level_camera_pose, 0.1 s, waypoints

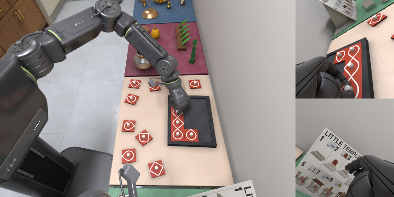R 25 426 -4, 0 100 0, 98 0 -22, 81, tips 13 -10 103, 18 89 104, 3 90 105, -11 90 102, -24 88 86. L 78 670 426, 1 100 -1, -50 1 87, 3, tips 13 -28 104, 13 -50 105, 6 -38 53, -8 -36 47, -18 -35 43. Base. Camera 703, -6 80 60, 100 7 0
R506607249500600500598500478081t500500500i500500500m500500500r500500500l500500500 L519668357501600499450501587003t500500500i500500500m500500500r500500500l500500500 B500500500

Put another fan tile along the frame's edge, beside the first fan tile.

L519666357501600499451501587006t500502500i499497500r501502502 B500499500
